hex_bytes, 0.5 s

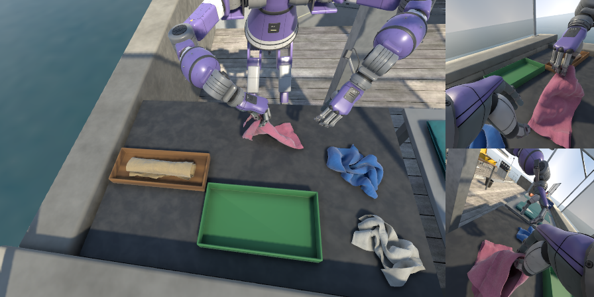R 62 677 537, 13 99 -1, 99 -13 -10, 0, tips 16 46 122, 21 56 125, 4 52 124, -13 50 122. L 275 666 533, -37 91 20, 48 0 88, 39, tips 15 -20 125, 21 -74 126, 4 -74 126, -13 -74 122. Base. Camera 1647, -9 85 52, 99 11 0

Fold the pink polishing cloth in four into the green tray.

7FF7FF7F2800800800FFF80080080080080080080080080080080080080080080080080080097D800800800800800800800800800800800800800800800
